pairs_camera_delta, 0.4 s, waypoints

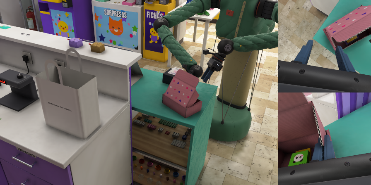R 218 -31 1757, -78 52 -35, -59 -41 70, 2. L 369 -77 1553, -50 83 27, 6 -28 96, 54. Base. Camera 996, 0 -85 -53

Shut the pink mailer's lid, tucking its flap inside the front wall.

R: position x=-1 y=+0 z=+1 rotation rx=+0.1 ry=+0.2 rz=-0.1 grip=-2 | L: position x=-54 y=-19 z=+15 rotation rx=-5.2 ry=+25.3 rz=-0.5 | base forward=+0 left=+0 turn_left=+0.0
